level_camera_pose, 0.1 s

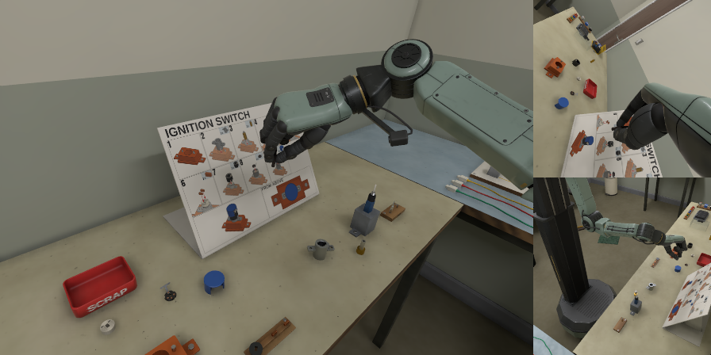R 35 256 501, -37 87 34, -91 -26 -32, 0, tips 20 44 148, 22 66 150, 8 52 84, -13 50 75. Base. Camera 508, 4 52 85, 100 -7 0
R509564375463587534409474468000t500500500i500500500m500500500r500500500 B500500500

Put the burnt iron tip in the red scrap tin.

R496562371461587531410471468000t500502499i500497499
